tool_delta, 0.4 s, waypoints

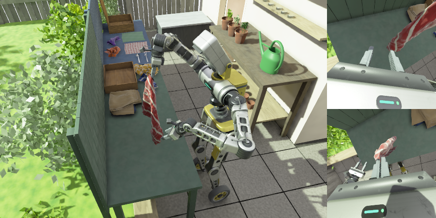R -84 742 1129, -25 96 -10, -8 8 99, 2. L -17 1020 923, -63 70 33, 41 -6 91, 45. Base. Camera 2112, -2 66 75, 100 3 0

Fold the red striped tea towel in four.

R493501500500497530498 L500500500500500500500
